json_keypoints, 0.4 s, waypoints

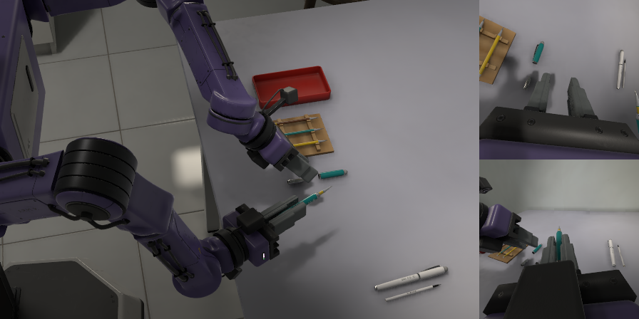R 583 -179 895, 85 53 -1, 53 -84 8, 10. L 620 -47 844, 65 -2 -76, 26 -93 25, 32. Camera 423 -1019 1983, 5 66 -75, 100 -8 -1
{"right": {"points": [481.5, -243.2, 895.8, 575.0, -166.4, 893.7, 591.2, -192.1, 896.3]}, "left": {"points": [541.9, -43.8, 935.2, 626.5, -70.7, 850.4, 612.8, -22.5, 837.3]}}

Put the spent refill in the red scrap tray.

{"right": {"points": [481.3, -243.5, 895.6, 577.5, -171.1, 894.1, 588.2, -188.0, 895.8]}, "left": {"points": [545.3, -81.0, 984.9, 642.5, -114.9, 917.9, 622.4, -76.5, 889.5]}}
